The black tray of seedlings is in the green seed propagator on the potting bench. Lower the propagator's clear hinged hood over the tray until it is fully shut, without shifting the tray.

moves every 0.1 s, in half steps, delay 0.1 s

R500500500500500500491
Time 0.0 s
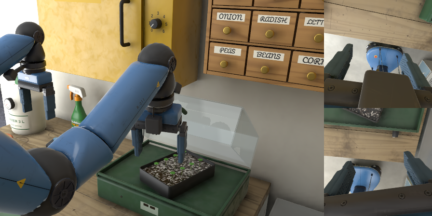C520 R504587417505599514596499472094e462560347 L412585474500600500585500448094e373551410

R500496500501498498500
R501492503502494494480
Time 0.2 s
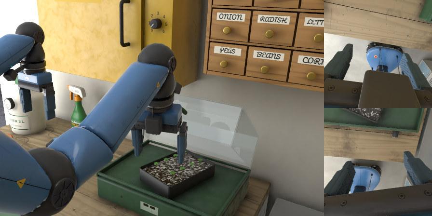C520 R504587417505599514596499473094e462560347 L412585474500600500585500448094e373551410

R500488507503486488500
R500480512505476482474 L498498499
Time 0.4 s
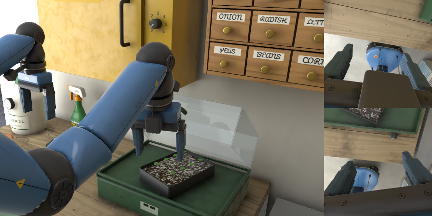C520 R504585418509598516597495478074e461561347 L412585474500600500585500448094e373551410

R500476514506472480500
R502476515507472478488
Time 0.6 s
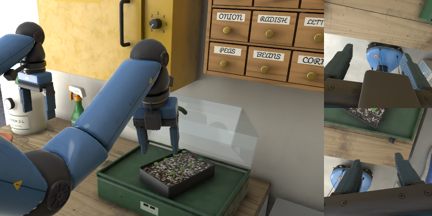C520 R504583420515597519598487488063e459561347 L412585474500600500585500448094e373551410

R502476515507472478500
R502474515507472478496
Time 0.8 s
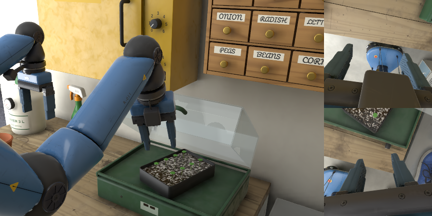C520 R504580422521595524598479499050e458562347 L412585474500600500585500448094e373551410

R501474517506472475500
R501474517506472475500
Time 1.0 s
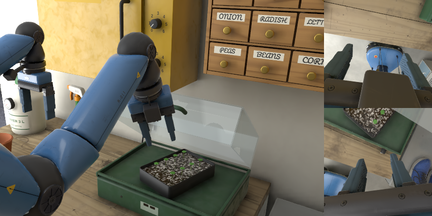C520 R505577424527592528595470509046e456563346 L412585474500600500585500448094e373551410

R499476516507470478500
R501474517507470478500
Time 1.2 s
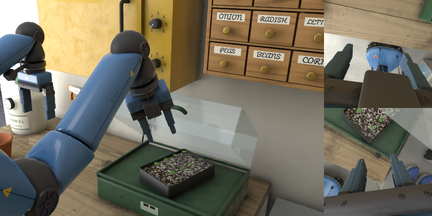C520 R505574426532588535589460521046e455565346 L412585474500600500585500448094e373551410

R501474517507472478500
R501476517507472478500
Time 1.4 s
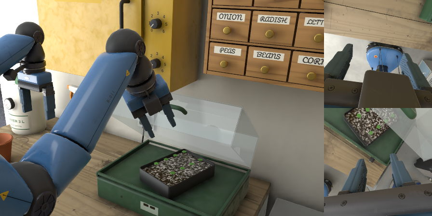C520 R505571427534585540584454527046e454565345 L412585474500600500585500448094e373551410

R500476519507472478500
R500474519508472477500
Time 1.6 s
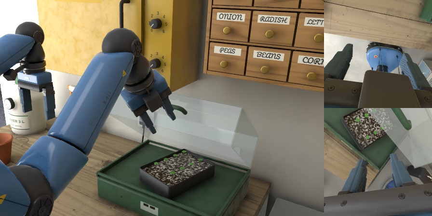C520 R505569430536581546576446535046e453566344 L412585474500600500585500448094e373551410

R500474519508472477500
R500476519507472478500
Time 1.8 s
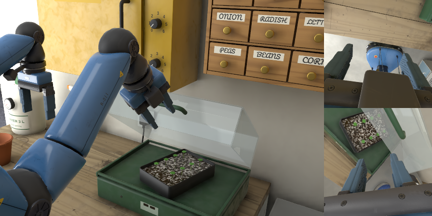C520 R505566432538576552567438541046e453567343 L412585474500600500585500448094e373551410

R502476520507472478500
R501476522507472478500
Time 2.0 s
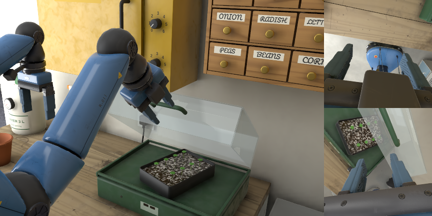C520 R505563434539572558556432547046e453568342 L412585474500600500585500448094e373551410

R501476522507472478500
R500478519506474480500
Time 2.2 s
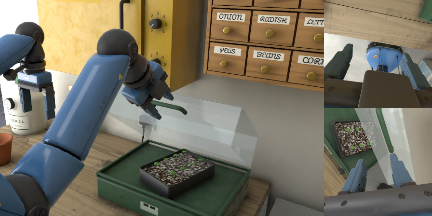C520 R505561437538567564545426551046e453568342 L412585474500600500585500448094e373551410

R500484514505480484500
R499490509504488490500
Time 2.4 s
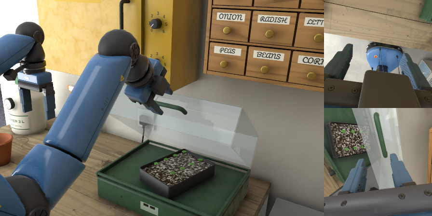C520 R505559438537563568536423553046e453569341 L412585474500600500585500448094e373551410

R500494504502494494500
hold
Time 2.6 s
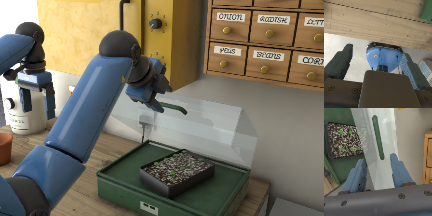C520 R505558439537562569533422553046e453569341 L412585474500600500585500448094e373551410

hold
hold
R497504508
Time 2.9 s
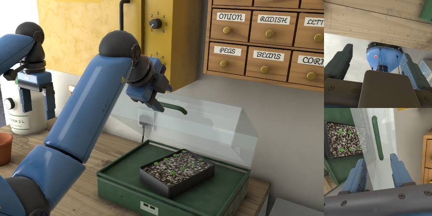C520 R505558439537562569532422553046e453569341 L412585474500600500585500448094e373551410

R497510519
R500516533
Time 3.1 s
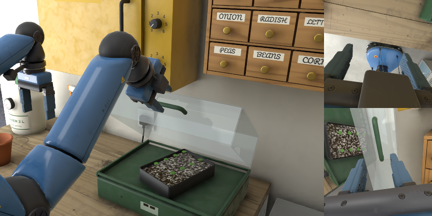C520 R505560441537562569533422553046e453568342 L412585474500600500585500448094e373551410

R503522544
R505528548
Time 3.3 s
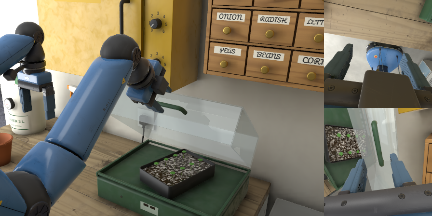C520 R505562446537562569533422553046e453567344 L412585474500600500585500448094e373551410

R508530548
R510526540500498500500
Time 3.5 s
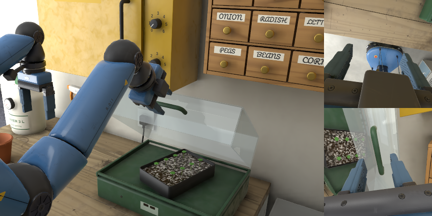C520 R506566452537562569533422553046e453564347 L412585474500600500585500448094e373551410

R510522530500498500460
R508514517500500500460
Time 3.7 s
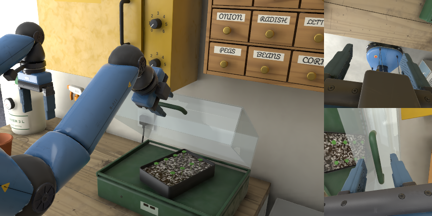C520 R507568455536563569532422554046e454563348 L412585474500600500585500448094e373551410

R504508509502500501460
R502504504
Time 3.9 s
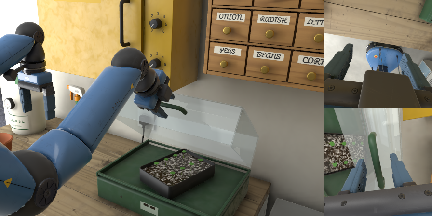C520 R508569457536562570533422553037e454562349 L412585474500600500585500448094e373551410

R502500501500500500463
hold
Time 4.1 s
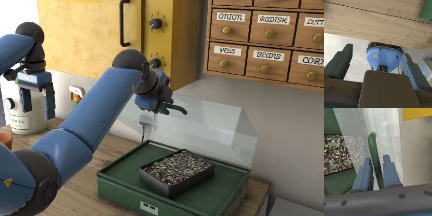C520 R508570457536562570533422553012e454562349 L412585474500600500585500448094e373551410

hold
hold
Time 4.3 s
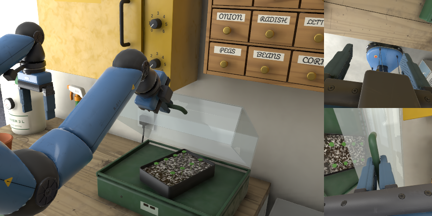C520 R508570457536562569533422553012e454562349 L412585474500600500585500448094e373551410

hold
hold
R498498499
hold
R498496499
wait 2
R494502494501500498500
R491510487504500498500
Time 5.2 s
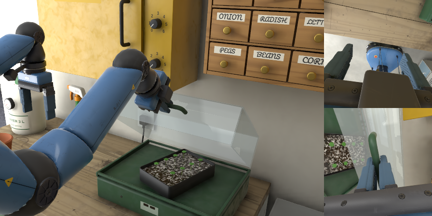C520 R508570457536562570533422553012e454562348 L412585474500600500585500448094e373551410

R484524476505500496500
R478538467505500496500
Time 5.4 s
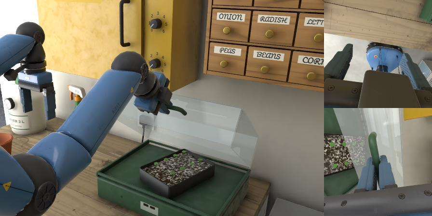C520 R507571455537560571532420551012e452566345 L412585475500600500585500448094e373551410

R473550460508500495500
R473558457509500494500
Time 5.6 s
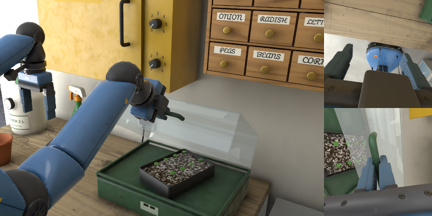C520 R505576451538557573530418549012e449572339 L412585474500600500585500448094e373551410

R473564460508500495500
R476566463508500495500
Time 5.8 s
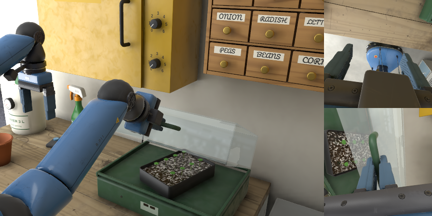C520 R502583447539553575528415546011e445577332 L412585474500600500585500448094e373551410

R478568467509500494500
R480570471510500495500
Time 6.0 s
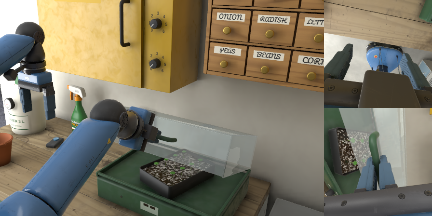C520 R500590443541550577526413543012e442581326 L412585474500600500585500448094e373551410

R483570475508500495500
R485566479508500495500
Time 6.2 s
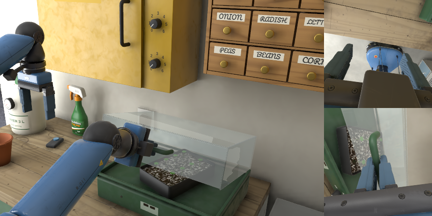C520 R498598440542545579524411539012e440584321 L412585474500600500585500448094e373551410

R489560484508500495500
R491552487507500497500
